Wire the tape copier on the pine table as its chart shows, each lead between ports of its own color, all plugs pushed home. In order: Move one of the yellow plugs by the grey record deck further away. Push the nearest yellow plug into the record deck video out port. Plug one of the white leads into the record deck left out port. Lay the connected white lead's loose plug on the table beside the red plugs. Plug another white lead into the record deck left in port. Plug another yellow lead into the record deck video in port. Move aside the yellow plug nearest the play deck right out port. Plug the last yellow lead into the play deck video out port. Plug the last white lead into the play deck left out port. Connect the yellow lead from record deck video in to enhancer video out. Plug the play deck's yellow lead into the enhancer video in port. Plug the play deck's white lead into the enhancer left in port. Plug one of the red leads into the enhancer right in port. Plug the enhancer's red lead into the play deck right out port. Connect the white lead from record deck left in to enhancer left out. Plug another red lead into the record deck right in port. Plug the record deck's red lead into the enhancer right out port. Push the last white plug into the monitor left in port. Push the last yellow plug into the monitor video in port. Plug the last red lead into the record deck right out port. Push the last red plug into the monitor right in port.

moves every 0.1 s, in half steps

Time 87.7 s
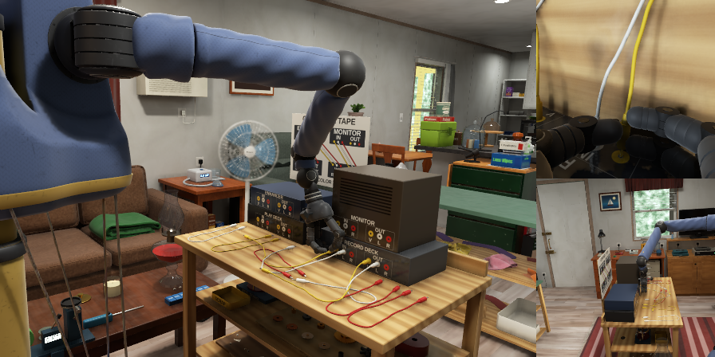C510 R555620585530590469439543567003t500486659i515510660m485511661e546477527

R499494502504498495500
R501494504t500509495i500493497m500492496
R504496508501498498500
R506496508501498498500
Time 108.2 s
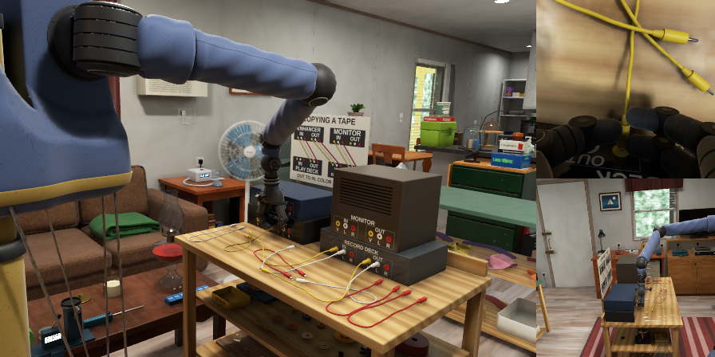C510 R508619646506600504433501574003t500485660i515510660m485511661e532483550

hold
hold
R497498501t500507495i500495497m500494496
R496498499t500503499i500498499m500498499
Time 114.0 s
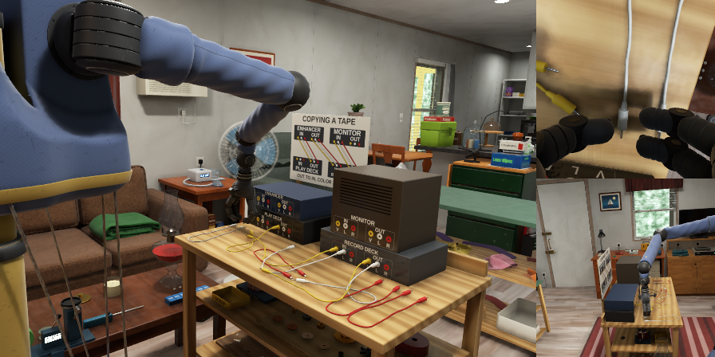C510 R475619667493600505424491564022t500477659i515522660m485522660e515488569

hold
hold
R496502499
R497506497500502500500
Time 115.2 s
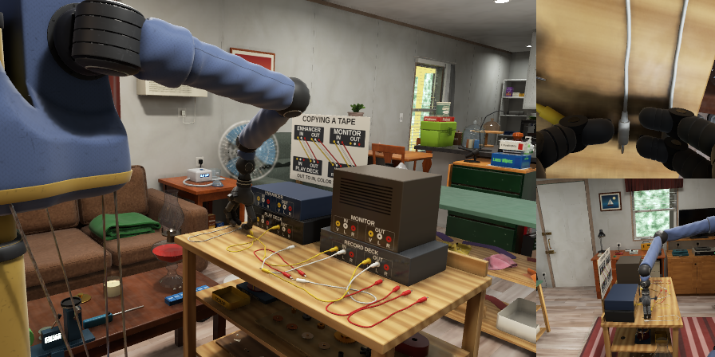C510 R474624666492599507426490567022t500477659i515522660m485522660e516492568

R498512499
R498512499
R496512499
R496512499
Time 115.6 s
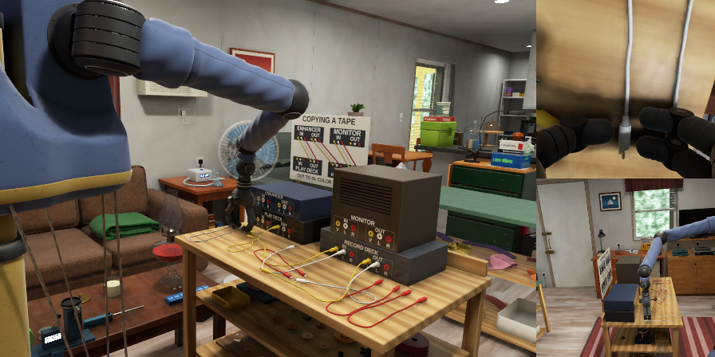C510 R474626666492599507426490567022t500477658i515522660m485522660e515494568

R498500499
R496498501
Rt500499501
hold
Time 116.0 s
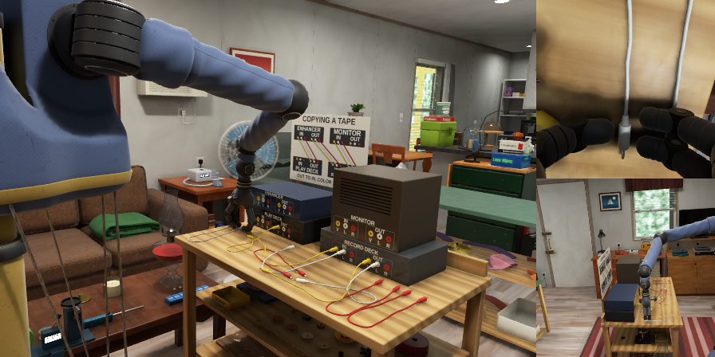C510 R474626666493599507426490567022t500477658i515522660m485522660e515494568

hold
hold
Rt500504500i500496500m500496500
Rt500505500i500495500m500495500
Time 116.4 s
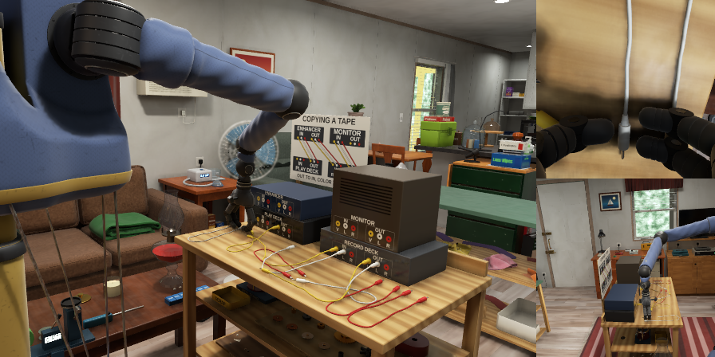C510 R474626666492599507426490567021t500478659i515521660m485521660e515494568

R496502499i500495500m500495500
Rt500503500i500495500m500495500
Rt500503500i500495500m500495500
Rt500503500i500495500m500495500
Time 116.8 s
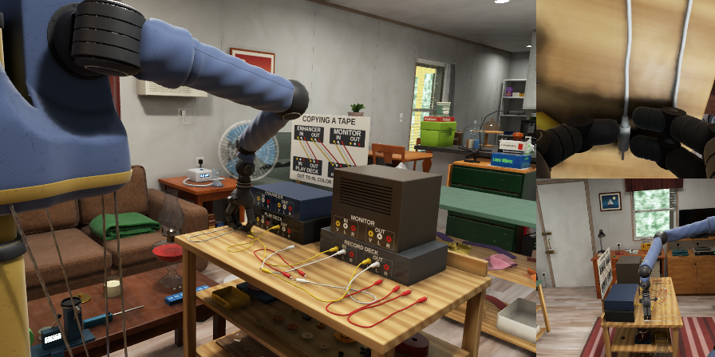C510 R474626666492599507426490567009t500483658i515515660m485514660e515494568

Rt500503500i500495500m500495500
Rt500499500i500495500m500500499
Ri500498500m500501500
Rt500502499i500499499m500498499
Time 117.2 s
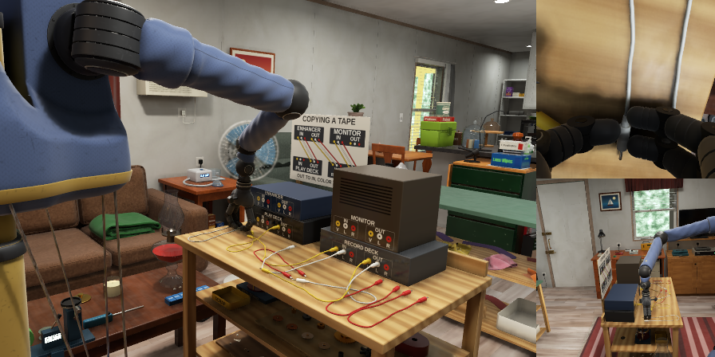C510 R474626666492599507426490567006t500483659i515510660m485513660e515494568

Rt500504498i500499498m500496499
Rt500503499i500499499m500497499
hold
hold
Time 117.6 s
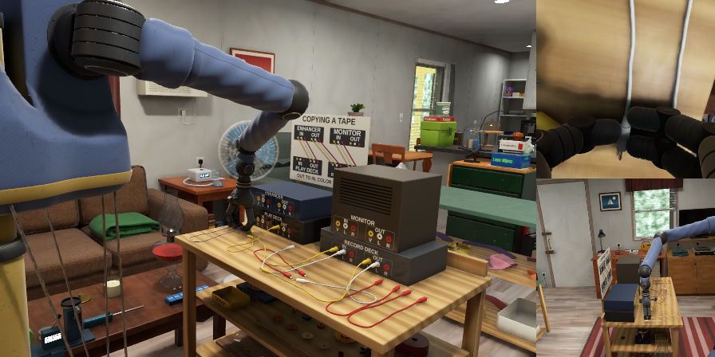C510 R474626666492599507426490567004t500484658i515510660m485512660e515494568

R499484497t500503498m500497499
R501466496i500498499
R510444488
R522434475504502501500t500504499e540452466
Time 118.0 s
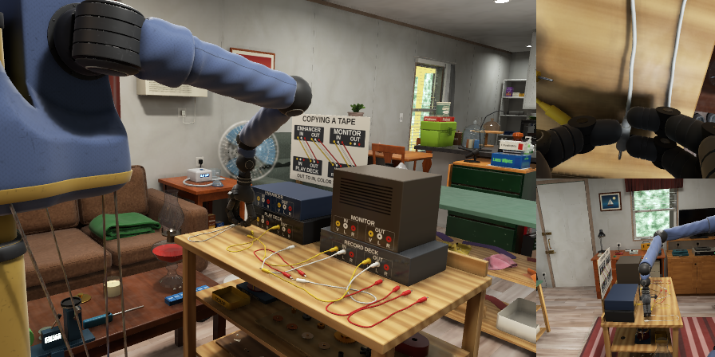C510 R475621665493599507426490567004t500485658i515510660m485511660e518490566

R541442456508504507500t500504498i500497498m500496498e566448435
R559462439513506512500e585470401
R566486428516506515500t500505497i500496498m500495498e590500377
R570494429518508516500t500506497e584512365
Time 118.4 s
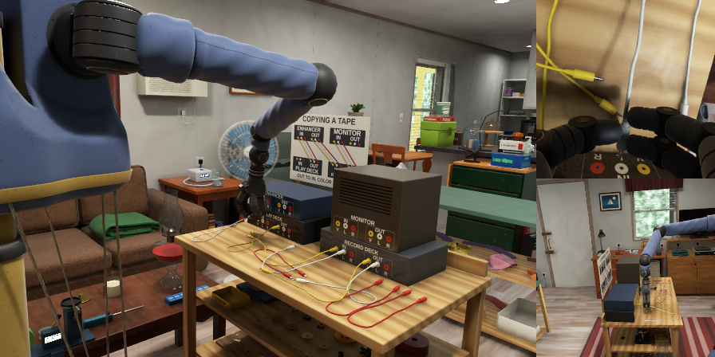C510 R485611655488598515429481568003t500485658i515510660m485511660e535483546

R569504427518508516500i500495498m500494498e575522358
R571506426520508517500t500507496m500494497e567522351
R568522435519508514500e550528371
R562538454514506510500t500508496i500494497m500493497
